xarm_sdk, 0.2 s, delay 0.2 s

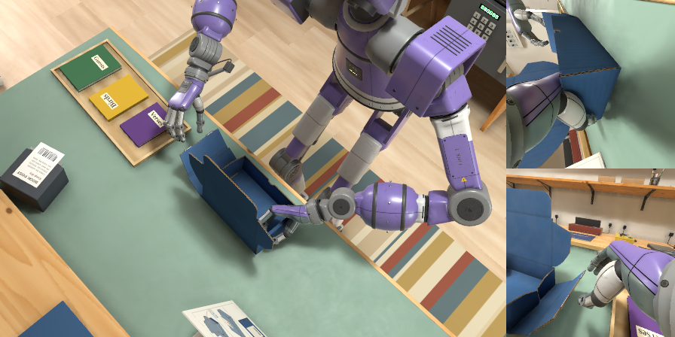R 401 -219 845, 31 50 -81, 94 -1 35, 51, tips 15 14 125, 21 80 126, 4 80 125, -12 81 121. L 445 117 762, 82 9 -56, -8 100 4, 5, tips 12 -39 123, 21 -58 123, 4 -59 124, -13 -60 122. Base. Camera 961 435 2167, -40 -30 -87, -70 71 7
right.set_servo_cartesian([401.1, -218.6, 844.6, 156.8, -28.0, 100.9])
right.set_gripper_position(455)
right.move_thumb(15.0, 13.7, 124.7)
right.move_index(21.0, 79.8, 125.5)
right.move_middle(4.1, 80.5, 125.3)
right.move_ring(-12.3, 81.0, 121.5)
left.set_servo_cartesian([444.8, 117.5, 762.0, 175.9, 55.7, -178.7])
left.set_gripper_position(43)
left.move_thumb(12.3, -38.7, 122.8)
left.move_index(21.1, -58.1, 122.8)
left.move_middle(3.6, -59.0, 124.4)
left.move_ring(-12.9, -59.5, 121.7)
base.move(0.0, 0.0, 0.0)

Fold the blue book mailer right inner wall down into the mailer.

right.set_servo_cartesian([401.3, -218.5, 805.6, 152.7, -42.0, 96.7])
right.move_thumb(15.2, 13.4, 124.7)
right.move_index(21.0, 80.1, 125.5)
right.move_middle(4.1, 79.9, 125.3)
right.move_ring(-12.3, 80.8, 121.5)
left.set_servo_cartesian([447.4, 116.8, 755.6, 176.1, 58.2, -178.5])
left.set_gripper_position(0)
left.move_thumb(17.4, -59.0, 114.3)
left.move_index(20.4, -54.2, 121.7)
left.move_middle(3.9, -54.1, 122.5)
left.move_ring(-12.6, -56.3, 120.7)
